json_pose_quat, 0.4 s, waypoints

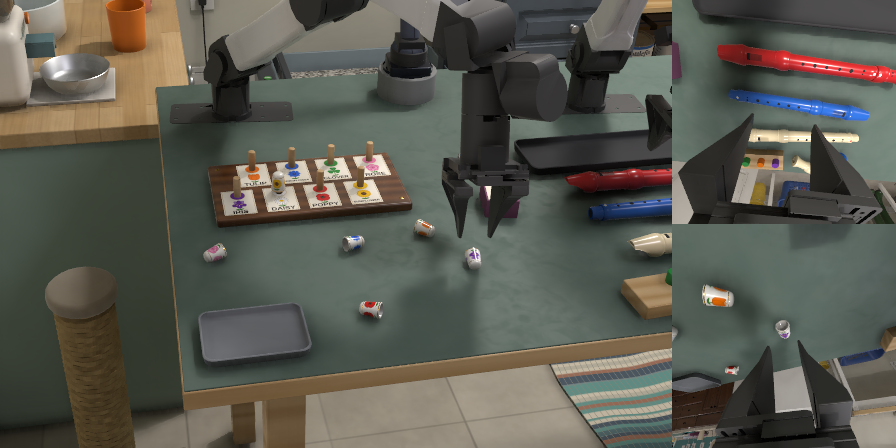R 491 1 50, 39 -2 -92, 6 100 1, 35. L 396 295 112, -2 -4 -100, 1 100 -4, 75. Camera 1392 -285 678, -82 10 -56, 10 99 3
{"right": {"position": [0.491, 0.001, 0.050], "rotation": [0.200, 0.033, 0.979, -0.001], "gripper": 0.035}, "left": {"position": [0.396, 0.295, 0.112], "rotation": [0.011, -0.007, -1.000, 0.022], "gripper": 0.075}}

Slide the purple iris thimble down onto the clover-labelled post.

{"right": {"position": [0.495, 0.005, 0.049], "rotation": [0.207, 0.025, 0.978, -0.002]}}
